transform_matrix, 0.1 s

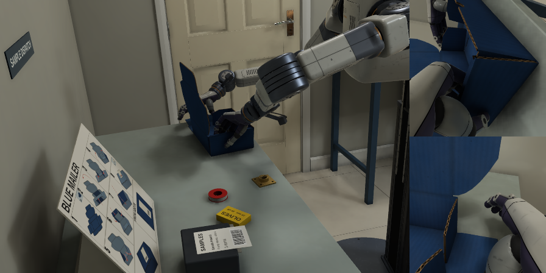R 624 -268 825, 12 62 -78, 94 17 28, 96, tips 17 -32 111, 22 124 112, 4 125 113, -12 125 110, -29 121 89. L 527 -15 837, 57 13 -81, -28 96 -5, 16, tips 15 -35 123, 21 -67 125, 4 -65 125, -12 -63 121, -28 -64 109. Base. Camera 514 1348 1440, 6 -92 -39, -100 -2 -9
right matrix: -0.303 0.945 0.122 0.624 0.768 0.167 0.618 -0.268 0.564 0.281 -0.777 0.825; gripper: 0.096; thumb: 0.017 -0.032 0.111; index: 0.022 0.124 0.112; middle: 0.004 0.125 0.113; ring: -0.012 0.125 0.110; little: -0.029 0.121 0.089
left matrix: -0.769 -0.285 0.572 0.527 -0.258 0.957 0.130 -0.015 -0.584 -0.048 -0.810 0.837; gripper: 0.016; thumb: 0.015 -0.035 0.123; index: 0.021 -0.067 0.125; middle: 0.004 -0.065 0.125; ring: -0.012 -0.063 0.121; little: -0.028 -0.064 0.109
base: 0.000 0.000 0.000

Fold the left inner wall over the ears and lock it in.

right matrix: -0.311 0.942 0.129 0.623 0.765 0.167 0.623 -0.267 0.565 0.292 -0.772 0.821; thumb: 0.011 -0.030 0.112; index: 0.021 0.124 0.112; middle: 0.004 0.125 0.114
left matrix: -0.762 -0.241 0.602 0.527 -0.253 0.965 0.065 -0.014 -0.597 -0.103 -0.796 0.836; gripper: 0.000; thumb: 0.018 -0.061 0.112; index: 0.020 -0.050 0.120; middle: 0.004 -0.054 0.121; ring: -0.012 -0.061 0.121; little: -0.028 -0.062 0.109
